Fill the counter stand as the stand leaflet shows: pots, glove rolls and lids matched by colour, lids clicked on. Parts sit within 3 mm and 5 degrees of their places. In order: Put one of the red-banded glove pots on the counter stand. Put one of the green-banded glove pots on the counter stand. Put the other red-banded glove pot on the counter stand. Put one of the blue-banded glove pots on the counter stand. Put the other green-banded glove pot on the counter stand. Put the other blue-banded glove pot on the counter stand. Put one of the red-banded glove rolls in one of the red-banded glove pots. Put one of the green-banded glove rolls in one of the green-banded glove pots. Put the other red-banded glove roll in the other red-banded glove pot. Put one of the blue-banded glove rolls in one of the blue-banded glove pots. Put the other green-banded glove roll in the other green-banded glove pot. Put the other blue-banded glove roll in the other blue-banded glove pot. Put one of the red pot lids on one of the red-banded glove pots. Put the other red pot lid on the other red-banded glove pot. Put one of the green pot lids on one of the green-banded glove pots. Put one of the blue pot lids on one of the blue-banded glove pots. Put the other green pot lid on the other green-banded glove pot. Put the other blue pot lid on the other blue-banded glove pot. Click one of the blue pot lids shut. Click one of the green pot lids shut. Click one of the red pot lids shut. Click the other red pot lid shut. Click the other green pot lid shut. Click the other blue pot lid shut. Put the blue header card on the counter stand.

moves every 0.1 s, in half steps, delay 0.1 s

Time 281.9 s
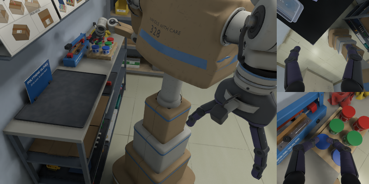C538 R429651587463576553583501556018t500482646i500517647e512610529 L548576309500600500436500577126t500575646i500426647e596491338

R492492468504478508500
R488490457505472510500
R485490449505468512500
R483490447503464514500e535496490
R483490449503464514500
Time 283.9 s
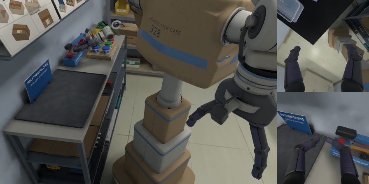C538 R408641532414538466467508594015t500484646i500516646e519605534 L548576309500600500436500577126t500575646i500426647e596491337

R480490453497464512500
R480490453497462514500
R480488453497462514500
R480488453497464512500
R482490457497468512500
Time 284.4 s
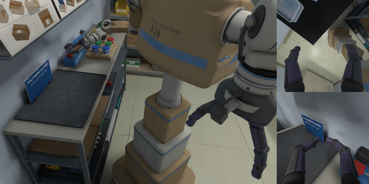C538 R401638516429526435433504574015t500484646i500516646e500599543 L548576309500600500436500577126t500575646i500426647e596491337

R486490463497474510500
R491492474498480506500
R495494484500486504500
R498494494
hold
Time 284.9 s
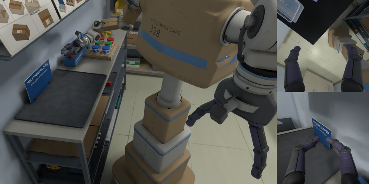C538 R399637510439521424422500563015t500484646i500516646e489595545 L548576309500600500436500577126t500575646i500426647e596491337

hold
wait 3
R504496500
hold
R504496498
hold
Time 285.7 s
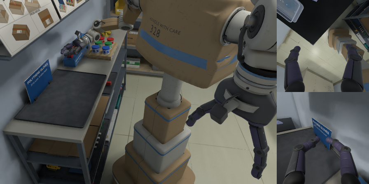C538 R399637510439521424422500563015t500484646i500516646e489595545 L548576309500600500436500577126t500575646i500426647e596491337

hold
hold
L504500500
R504494500e504506504 L504506500e498508500
Re508514504 L502514500e498518500
Re510522505 L502522500e498526500
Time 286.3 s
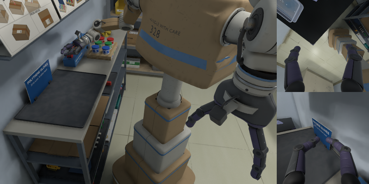C538 R399637510439521424422500563015t500484646i500516646e490596546 L548578309500600500436500577126t500575646i500426647e596492337

Re510528505 L504528500e498530502
Re512532505 L504532500e498536502
Re510534507 L504534500e498538500
Re508534504 L504534500e498538500
R502496500e506534504 L504534500e498536500
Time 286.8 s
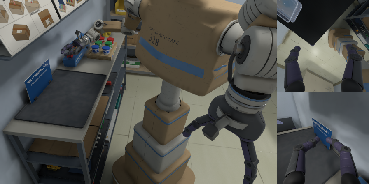C538 R399636510439521424422500563015t500484646i500516646e493605547 L548587309500600500436500577126t500575646i500426647e596502337

Re506530504 L502532500e498534500
R502496500e504524504 L502524500e498528500
Re502518502 L502518500e498520500
R502498500 L504512500e500512500
hold
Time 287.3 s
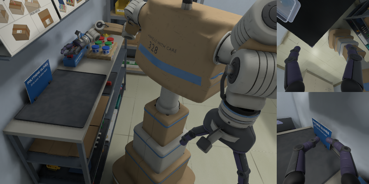C538 R399637510439521424422500563015t500484646i500516646e495611548 L548594309500600500436500577126t500575646i500426647e596509338

hold
hold
R500496498
R493496490500498502500
R483494477500494502500
R470492460500490502500
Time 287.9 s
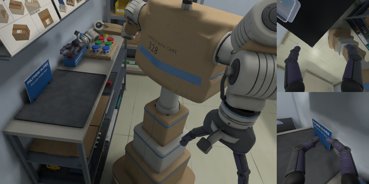C538 R397636507440520422421500561015t500484646i500516646e492611547 L548594310500600500436500577126t500575646i500426647e596509337

R461490448502488502500
R453488441502488504500
R449488437500488504500
R449490435500490504500
R449494437502490504500
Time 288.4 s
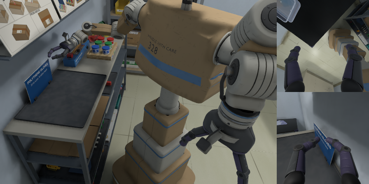C538 R383634490449519416414497551015t500484646i500516646e474609542 L548594309500600500436500577126t500575646i500426647e596509337

R461502450502492504500
R472508462502494502500
R487510479
R498508492
R502502498
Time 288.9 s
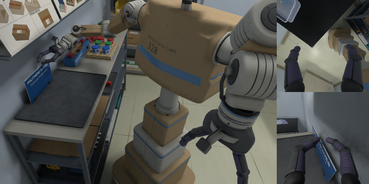C538 R376637482453519414412495547015t500484646i500516646e464606537 L548594309500600500436500577126t500575646i500426647e597509338

hold
L502498498
hold
hold
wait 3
R506510502
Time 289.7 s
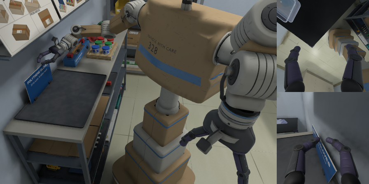C538 R376637482453519414412495547015t500484646i500516646e463607537 L548594309500600500436500577126t500575646i500426647e597509338

R506520502
R504524500
R504522500
R504516500
R504510500
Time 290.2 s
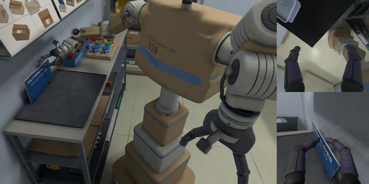C538 R377643482453519414412495547015t500484646i500516646e462607535 L548594309500600500436500577126t500575646i500426647e596509338

hold
hold
R502496500
hold
hold
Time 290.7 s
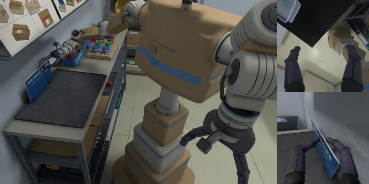C538 R377644482453519414412495547015t500484646i500516646e462607535 L548594309500600500436500577126t500575646i500426647e597509338

Rt500506500i500495500
hold
Rt500506500i500495500
Rt500506500i500501500
Rt500510495i500487494
Rt500519489i500473485
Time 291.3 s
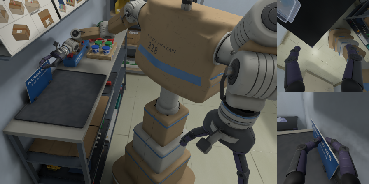C538 R377644482453519414412495547004t500491647i500511646e461607535 L548594309500600500436500577126t500575646i500426647e597509338

Rt500526483i500463476
Ri500469480
hold
hold
R502494500500500502500
R504492500500496504500
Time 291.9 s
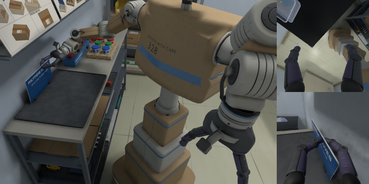C538 R377644482454519413411495546000t500492645i500507644e461606535 L548594309500600500436500577126t500575646i500426647e597509338

R506484500500494504500
R510476501500494506500
R524472497501496510500t500522487i500472483
R542466494501498516500t500516491i500480490
R562468493501498520500t500516492i500481491
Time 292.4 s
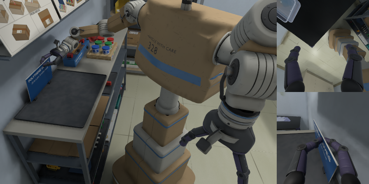C538 R379640482457517411410490542000t500493645i500507644e462605537 L548594309500600500436500577126t500575646i500426647e597509338

R578472494501498524500t500519490i500478489
R589472493501496526500t500522487i500476486
R595470491501494528500t500524485i500473484
R597468491500494530500t500525484i500471482
R595470491499494528500
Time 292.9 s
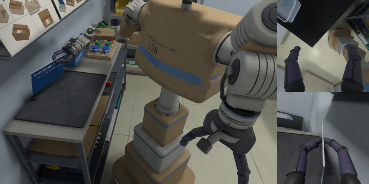C538 R400633480456510411413469539000t500492645i500506643e486615542 L548594309500600500436500577126t500575646i500426647e596509338

R583472490499494524500t500525484
R573476492499494522500
R562480493499494520500
R552482495499496516500
R540486496499496512500
